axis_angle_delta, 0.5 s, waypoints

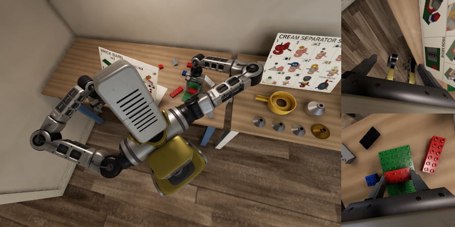R 232 -364 39, -18 29 -94, 85 53 0, 63. L 386 120 169, 0 0 -100, 0 -100 0, 110. Base. Camera -174 -6 907, 37 -15 -92, -57 -82 -10

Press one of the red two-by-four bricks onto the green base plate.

right position: 0.0 -0.1 -0.9; rotation: 0.24 -0.97 0.00 0.3; gripper: 5.3
left position: 0.0 0.0 0.0
base: 0.0 0.0 0.0
